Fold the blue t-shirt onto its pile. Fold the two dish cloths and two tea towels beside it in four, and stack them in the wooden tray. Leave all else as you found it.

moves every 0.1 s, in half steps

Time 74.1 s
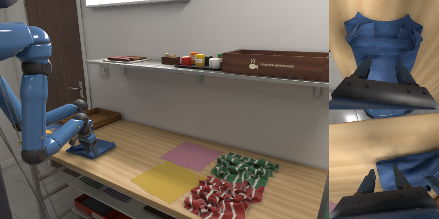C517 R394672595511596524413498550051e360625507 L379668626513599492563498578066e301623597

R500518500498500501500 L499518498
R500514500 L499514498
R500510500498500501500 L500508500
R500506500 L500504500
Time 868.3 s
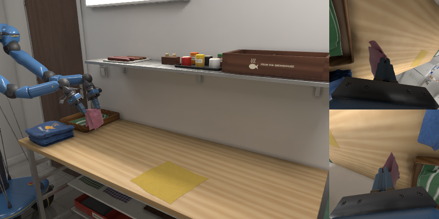C517 R367635675555583490429552547003e254594667 L383635699536584460570447452003e283586742

B517552500
B515546500
B512537500
B509528500
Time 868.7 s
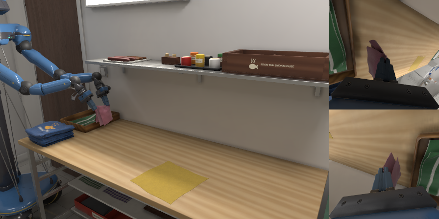C517 R378635693554583490429552547003e266594686 L394636717536584460570447453003e295586761

B505518500
B502507500
hold
hold
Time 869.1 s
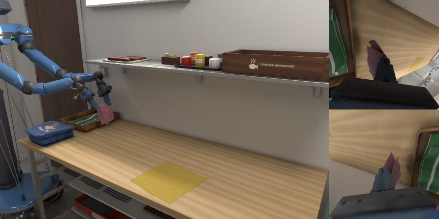C517 R379635696555583490429552547003e268594690 L395635719536584460570447452003e297586765

hold
hold
hold
hold
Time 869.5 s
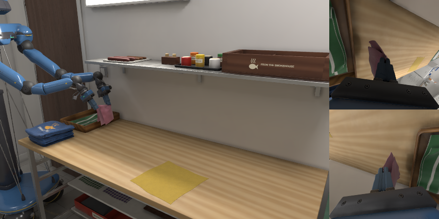C517 R379635695554583490429552547003e268594690 L395636719536584460570447452003e297586764

hold
hold
hold
hold
